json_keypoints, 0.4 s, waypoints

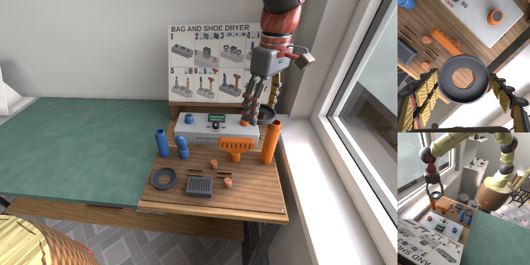R 656 -319 199, -1 0 -100, 89 -46 -1, 83. Base. Camera 182 -359 517, 67 34 -66, 42 -91 -5
{"arm": {"points": [657.8, -319.3, 319.0, 610.8, -295.8, 199.5, 702.1, -342.8, 198.4]}, "base": [0.0, 0.0, 0.000]}

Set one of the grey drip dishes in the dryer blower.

{"arm": {"points": [781.3, -261.0, 228.0, 737.3, -238.5, 108.2, 824.6, -283.3, 107.8]}, "base": [0.2, 0.0, 0.000]}
